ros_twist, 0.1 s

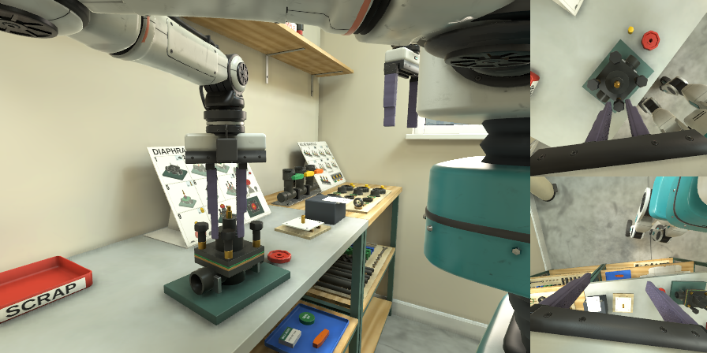R 322 -280 1150, 0 0 -100, 0 100 0, 128. L 411 197 953, 0 0 -100, -55 -84 0, 32. Base. Camera 11 480 1113, 73 -67 -13, -68 -73 0

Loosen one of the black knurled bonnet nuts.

right_twist: {linear: {x: 0.000, y: 0.000, z: 0.000}, angular: {x: 0.00, y: 0.00, z: 0.00}}
right_gripper: {position: 0.128}
left_twist: {linear: {x: 0.002, y: 0.000, z: 0.003}, angular: {x: -0.02, y: 0.00, z: -0.08}}
left_gripper: {position: 0.016}
cmd_vel: {linear: {x: 0.000, y: 0.000}, angular: {z: 0.00}}
